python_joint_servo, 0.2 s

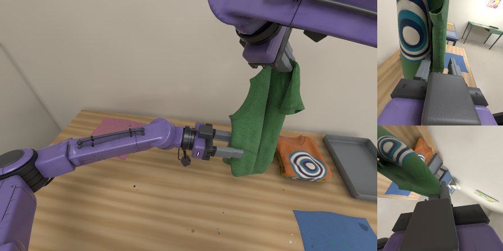R joints 145 14 68 83 -29 -143 46, 521 -141 513, 44 -62 -65, 68 -25 69, 7. L joints 75 43 97 110 -29 -26 -61, 471 -77 290, 6 -99 -14, -100 -6 0, 45. Torso joints 741. Base. Head 8 44. Camera 132 11 681, 71 10 -69, 14 -99 0
right.servo_j([2.526, 0.247, 1.185, 1.450, -0.507, -2.498, 0.798])
right.gripper.move(0.007)
left.servo_j([1.310, 0.750, 1.698, 1.916, -0.504, -0.449, -1.059])
left.gripper.move(0.045)
torso.move(0.741)
base.move(0.000, 0.000, 0.000)
head.move(0.138, 0.767)

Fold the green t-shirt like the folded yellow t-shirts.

right.servo_j([2.526, 0.246, 1.185, 1.450, -0.506, -2.498, 0.798])
left.servo_j([1.314, 0.741, 1.692, 1.912, -0.509, -0.440, -1.058])
